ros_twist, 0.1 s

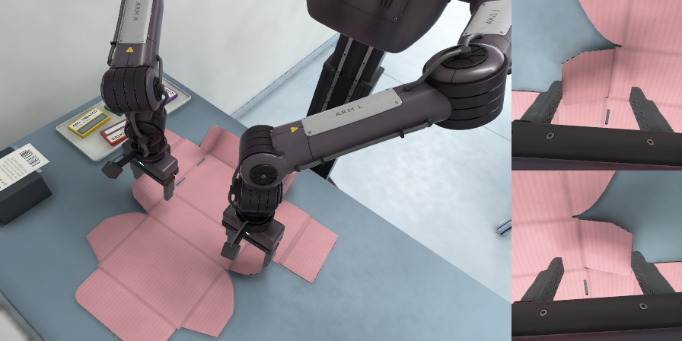R 545 -221 54, 0 -6 -100, -2 -100 6, 80. L 551 45 54, 0 6 -100, -2 -100 -6, 80. Base. Camera 852 140 732, -57 -23 -79, -52 84 13

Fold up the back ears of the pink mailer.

right_twist: {linear: {x: -0.003, y: -0.069, z: -0.069}, angular: {x: 0.36, y: 0.03, z: 0.00}}
right_gripper: {position: 0.080}
left_twist: {linear: {x: -0.001, y: 0.073, z: -0.057}, angular: {x: -0.36, y: 0.01, z: -0.01}}
left_gripper: {position: 0.079}
cmd_vel: {linear: {x: 0.000, y: 0.000}, angular: {z: 0.00}}
